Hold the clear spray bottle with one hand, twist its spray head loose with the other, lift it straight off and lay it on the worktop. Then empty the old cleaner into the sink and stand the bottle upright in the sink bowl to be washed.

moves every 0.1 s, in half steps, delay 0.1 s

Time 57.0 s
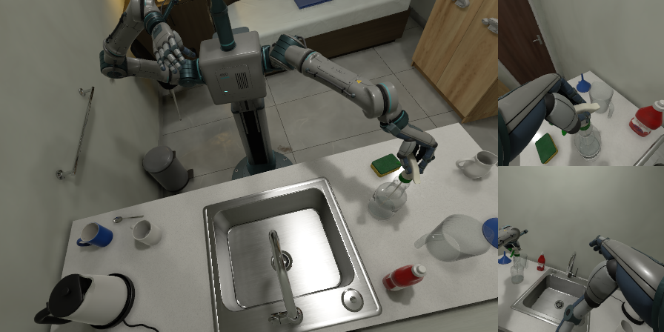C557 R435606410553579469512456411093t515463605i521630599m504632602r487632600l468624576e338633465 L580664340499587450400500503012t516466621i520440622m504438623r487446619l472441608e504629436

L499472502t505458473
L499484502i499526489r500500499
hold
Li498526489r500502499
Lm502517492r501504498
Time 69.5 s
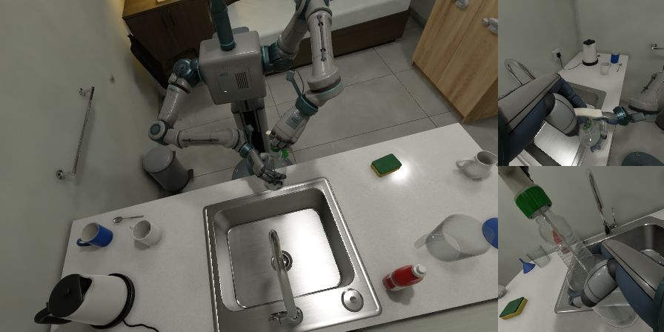C557 R491703373592540493495494400055t513512621i521585623m504579623r487594621l471591604e366696426 L487658375459587528556500583012t509472622i517448620m503442622r487443620l470436609e527611466

R511500499504522493500 L500496500498474499500
R513500500505522491500 L502498501498470499500t519450468i503511495l497510498
R513500500502522492500 L502496501498468501500
R509500497502524492500 L499498502498468501500t519450469i502511496l496509499
R507500498502522494500e529524500 L499496502498472501500i499510496m502513494r501508497l495502499
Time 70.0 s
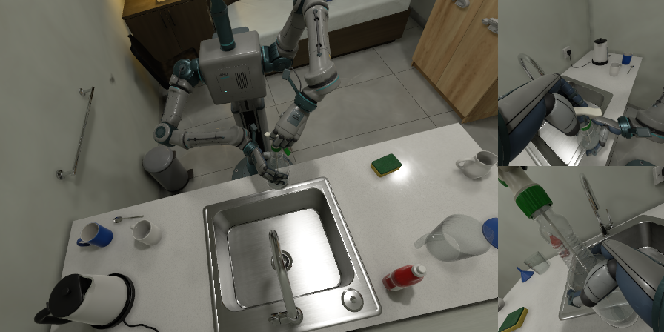C557 R494703373593534484485495401055t515512621i521585623m504579623r487594621l471591604e370700426 L488658375455587521542500591012t512470622i522446621m503441622r487443620l472438608e525608472

R505502497503520497500 L501500504500476500500t512457472i497517494m502516493l503499500e528506519
R505502497503516497500 L499498504500478500500t509460474i496522492m501518492l505500500e575530514
R505502497502514499500l502494502 L503498503500478500500i496524491m501519491l504500500e576536510
R502500499502512499500 L503496503500482500500t507460474i498525491m501517492r501504498l501501500e553528505
Rl503492502 Li500526490r501501499l500502500
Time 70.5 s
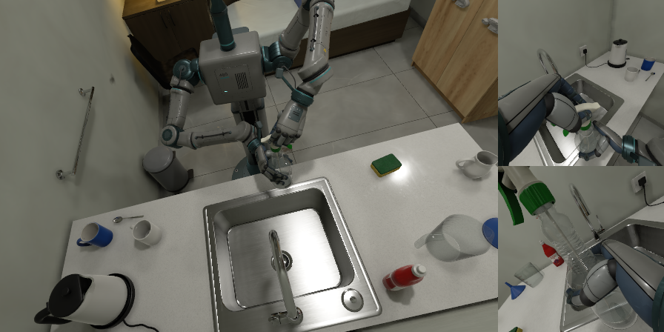C557 R495702372590531469469495405055t517512621i521586623m504579623r487594621l470590604e377705426 L488658374451587509520501598010t521465621i523440622m504439623r487447619l473441608e537613479

Rl504489503 Li496521492m500517492r501502499e504504495
R497502497504500499500 Lt506459473i497523491m503515493r500503499l500503500e495500494
R499502498t502535492l503491502 Le495498494
Rl504489503 Lt504460474i495522492l500501500e495500494
Lt503460474m501516492l500499500e498500493
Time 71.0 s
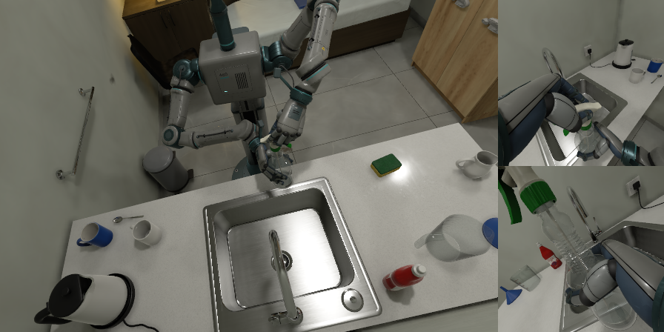C557 R495702372589530467467495406055t518512621i521585623m504578623r487594621l471589604e377704425 L487658374451587508518501598010t521465622i525440622m504440623r487447619l473444607e538613479

Le498500493
R499502498504502499500t500535493m500493499 L498498506502494501500e509508497
R499504498504508499500 L500498506502484501500e531522501
R501504496505516497500 L502498507500472500500e544534505
R501502496505524497500t499535492i499486500l505490502 L502496507500458500500e546536505
